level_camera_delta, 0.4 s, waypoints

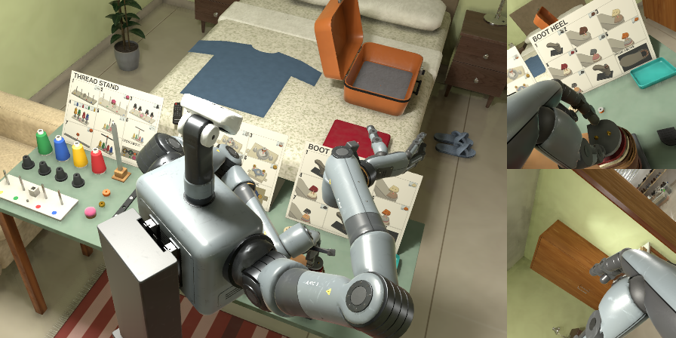R 382 787 972, 25 -4 97, 97 2 -25, 96, tips 17 -13 122, 29 106 123, 6 107 125, -18 107 121. L 252 1281 982, 16 99 -6, -23 -2 -97, 14, tips 15 -28 123, 26 -72 125, 6 -45 64, -13 -42 56. Base. Camera 1498, 4 69 73, 100 -6 0

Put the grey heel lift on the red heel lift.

R501500500 L500512500500500500486t503486496i499513497m500500500r500501501 B500500500
